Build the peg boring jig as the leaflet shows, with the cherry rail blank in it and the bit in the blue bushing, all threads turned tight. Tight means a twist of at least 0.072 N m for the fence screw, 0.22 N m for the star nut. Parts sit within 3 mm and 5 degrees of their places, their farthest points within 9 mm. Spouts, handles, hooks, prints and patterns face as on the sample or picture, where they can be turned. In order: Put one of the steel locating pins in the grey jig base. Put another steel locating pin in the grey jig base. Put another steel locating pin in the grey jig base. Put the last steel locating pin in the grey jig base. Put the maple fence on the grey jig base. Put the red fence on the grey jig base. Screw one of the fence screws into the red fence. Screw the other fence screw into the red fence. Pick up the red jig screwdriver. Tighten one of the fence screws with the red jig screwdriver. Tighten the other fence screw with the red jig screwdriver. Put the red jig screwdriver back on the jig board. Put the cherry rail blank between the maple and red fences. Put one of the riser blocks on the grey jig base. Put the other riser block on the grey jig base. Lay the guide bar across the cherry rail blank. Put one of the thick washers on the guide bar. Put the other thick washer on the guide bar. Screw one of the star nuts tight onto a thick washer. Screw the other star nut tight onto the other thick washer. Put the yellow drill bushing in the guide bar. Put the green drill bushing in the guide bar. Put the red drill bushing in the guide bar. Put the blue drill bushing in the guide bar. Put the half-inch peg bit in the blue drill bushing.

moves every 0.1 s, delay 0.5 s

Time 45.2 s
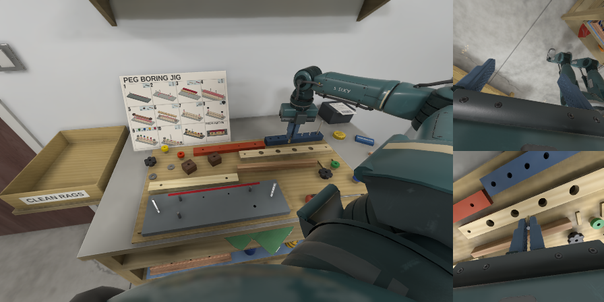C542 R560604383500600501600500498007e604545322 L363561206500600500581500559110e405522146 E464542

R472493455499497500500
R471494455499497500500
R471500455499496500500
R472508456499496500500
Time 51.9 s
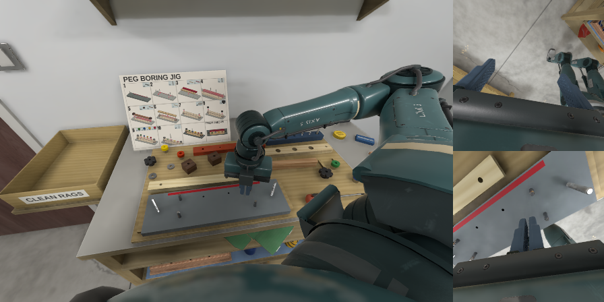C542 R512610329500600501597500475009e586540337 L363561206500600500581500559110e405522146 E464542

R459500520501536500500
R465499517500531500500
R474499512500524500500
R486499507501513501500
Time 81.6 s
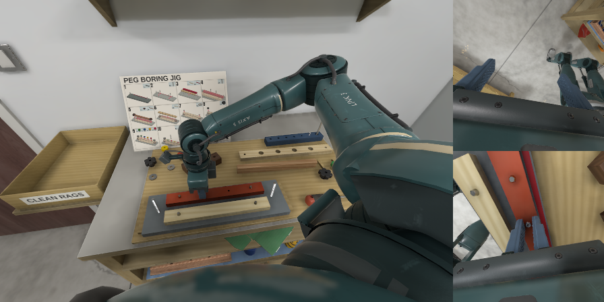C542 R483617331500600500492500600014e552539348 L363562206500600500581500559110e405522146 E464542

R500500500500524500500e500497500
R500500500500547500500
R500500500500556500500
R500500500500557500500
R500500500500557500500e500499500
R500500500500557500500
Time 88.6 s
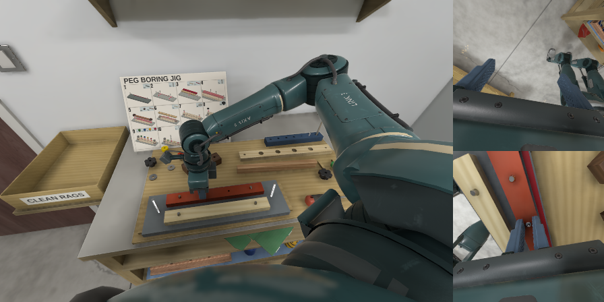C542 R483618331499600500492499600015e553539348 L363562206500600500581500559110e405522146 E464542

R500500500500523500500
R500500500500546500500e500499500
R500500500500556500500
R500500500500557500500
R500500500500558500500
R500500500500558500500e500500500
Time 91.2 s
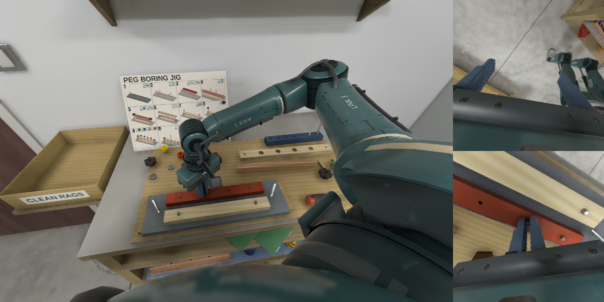C542 R483617331500600500425500433008e554542348 L363562206500600500581500559110e405522146 E464542

R500500500500558500500e500499500
R500500500500554500510
R500500500500534500507
R500500500500513500500
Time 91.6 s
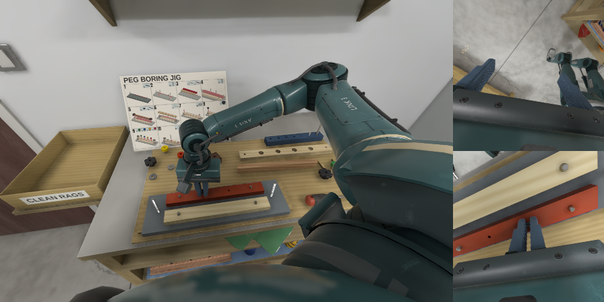C542 R483617331499600500401499511008e554542348 L363562206500600500581500559110e405522146 E464542

hold
hold
hold
hold
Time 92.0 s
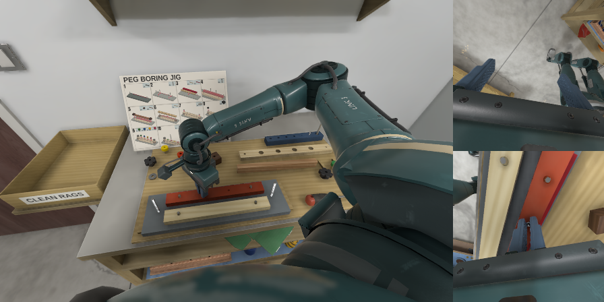C542 R483617331499600500439499580009e554542348 L363561206500600500581500559110e405522146 E464542

R500500500500477500500
R500500500500454500500
R500500500500443500500
R500500500500443500500e499496500
R500500500500443500500
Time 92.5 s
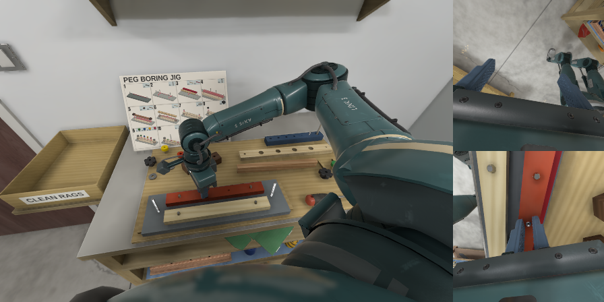C542 R483617331499600500449499586015e554543348 L363561206500600500581500559110e405522146 E464542

R500500500500443500500
R500500500500443500500
R500500500500443500500e500498500
R500500500500443500500
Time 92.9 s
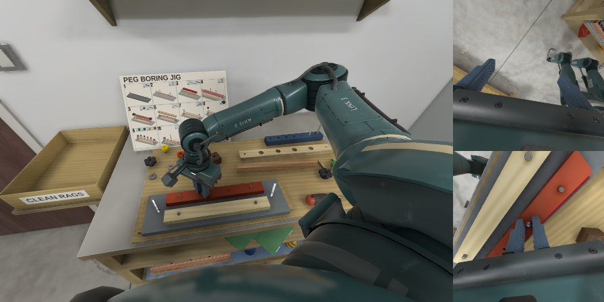C542 R483617331499600500408499539015e554543348 L363561206500600500581500559110e405522146 E464542

R500500500500442500500
R500500500500442500500e499496500
R500500500500443500500
R500500500500443500500
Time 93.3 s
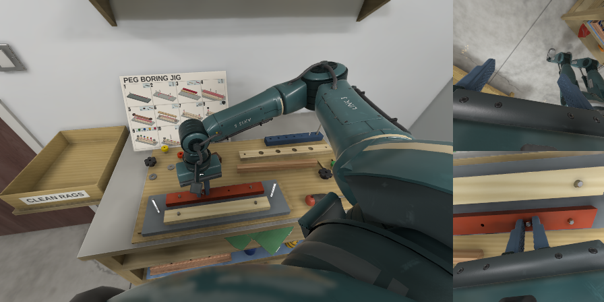C542 R483617331500600500409500459015e554542348 L363562206500600500581500559110e405522146 E464542

R500500500500443500500
R500500500500443500500e500498500
R500500500500443500500
R500500500500442500500
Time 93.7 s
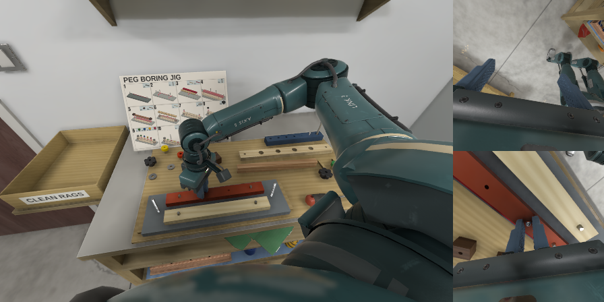C542 R483617331500600500470500405015e553541348 L363561206500600500581500559110e405522146 E464542

R500500500500442500500e500497500
R500500500500443500500
R500500500500443500500
R500500500500443500500
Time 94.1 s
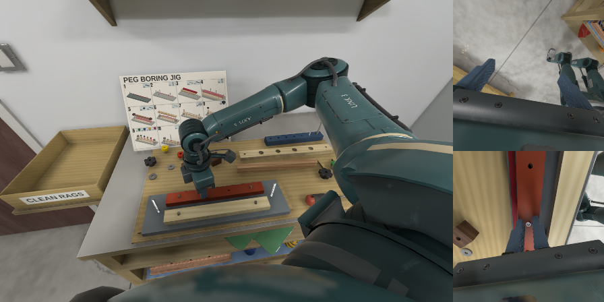C542 R483617331500600501550501413015e553540348 L363561206500600500581500559110e405522146 E464542

R500500500500443500500e499495500
R500500500500443499500
R500500500500442499500
R500501500500442500500
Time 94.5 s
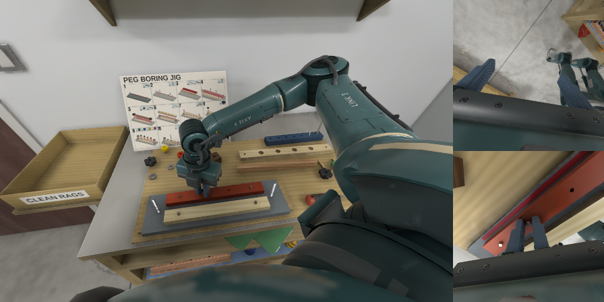C542 R483617331499600501598501479015e553539348 L363561206500600500581500559110e405522146 E464542

R500500500500443500500
R500500500500443500500
R500500500500446500500e500497500
R500500500500466500500
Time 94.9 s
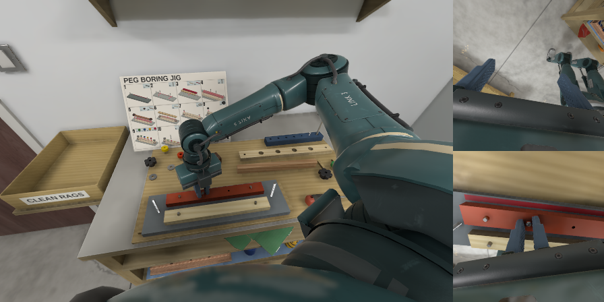C542 R483617331500600501581500558015e552539348 L363562206500600500581500559110e405522146 E464542

R500500500500487500500
hold
R500500500500500500485
hold
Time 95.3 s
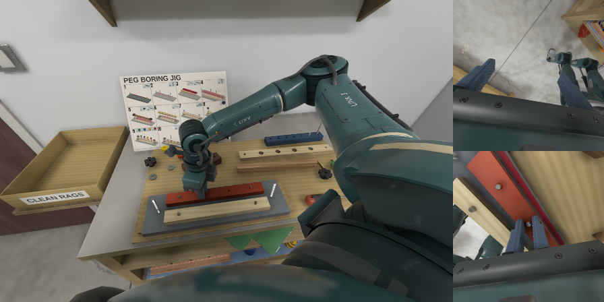C542 R483617331499600500512500599015e553539348 L363562206500600500581500559110e405522146 E464542

hold
hold
hold
hold
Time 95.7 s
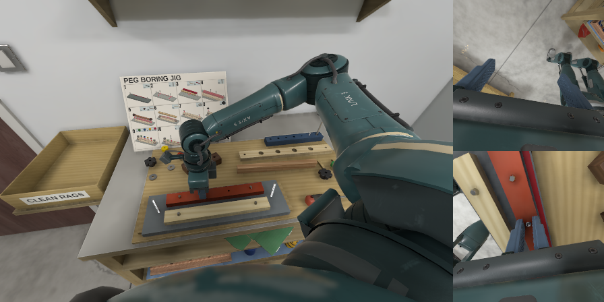C542 R483617331499600500491500600015e552539348 L363562206500600500581500559110e405522146 E464542

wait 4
R500500499500523500500
R500500499500547500500
R500500499500557500500e500500500
R500500499500557500500
R500500499500557500500
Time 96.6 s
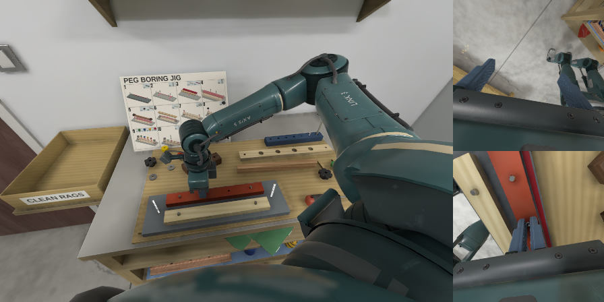C542 R483617331499600500491500600008e552539348 L363562206500600500581500559110e405522146 E464542

R500500499500557500500e500501500
R500500499500557500500
R500500499500558500500
R500500499500558500500e500500500
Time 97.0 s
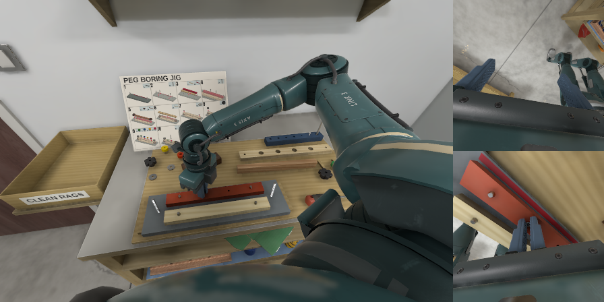C542 R483617331500600501552500585008e552539348 L363562206500600500581500559110e405522146 E464542

R500500499500557500500
R500500499500557500500
R500500499500558500500
R500500499500558500500e499499500
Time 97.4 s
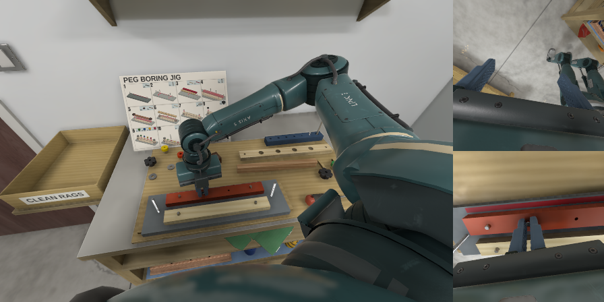C542 R483617331500600500598500519008e553539348 L363561206500600500581500559110e405522146 E464542

R500500500500557500500
R500500500500557500500
R500500500500558500500
R500500500500558500500
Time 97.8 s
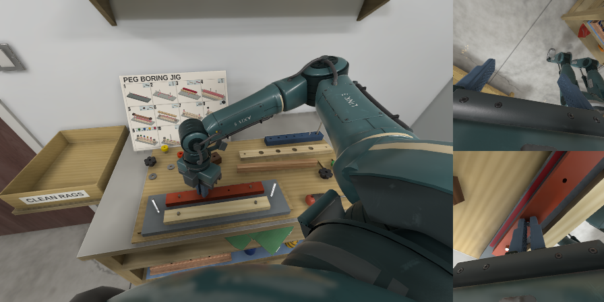C542 R483617331500600500580501440008e553540348 L363561206500600500581500559110e405522146 E464542

R500500500500557500500e500499500
R500500500500557500500
R500500500500557500500
R500500500500558500500
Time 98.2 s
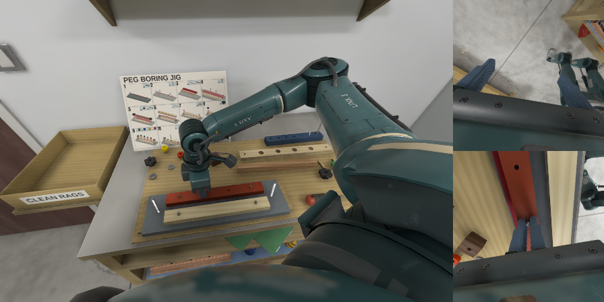C542 R483617331500600500510500400008e553540348 L363562206500600500581500559110e405522146 E464542

R500500500500558500500e500501500
R500500500500557500500
R500500500500557500500
R500500500500558500500e501501500
